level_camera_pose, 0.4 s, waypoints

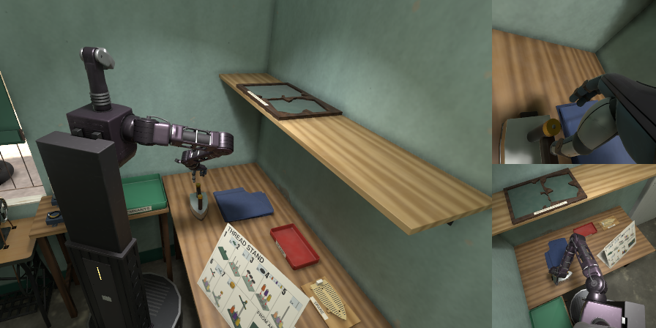R -198 867 1261, 0 100 0, 47 0 88, 59, tips 13 3 105, 20 73 105, 5 76 105, -9 33 56, -18 33 50. Base. Camera 1048, 4 51 86, 100 -8 0
R451717565500600500547500588059t500500500i500500500m500500500r500500500l500500500 B500500500

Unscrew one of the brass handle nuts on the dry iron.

R451718565500600500547500588039t500511500i500492500m500489500r500500499
